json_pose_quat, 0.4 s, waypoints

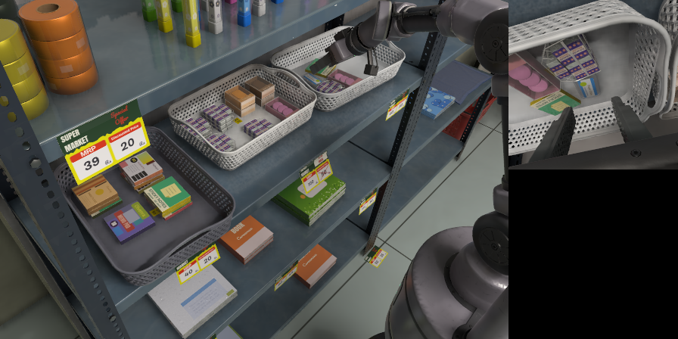R 640 -199 85, 66 -9 -74, 14 99 0, 52. Camera 45 660 703, 50 -50 -71, -70 -71 1
{"arm": {"position": [0.640, -0.199, 0.085], "rotation": [0.357, 0.064, 0.932, -0.024], "gripper": 0.052}}

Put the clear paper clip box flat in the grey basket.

{"arm": {"position": [0.674, -0.208, 0.022], "rotation": [0.283, 0.066, 0.957, -0.018]}}
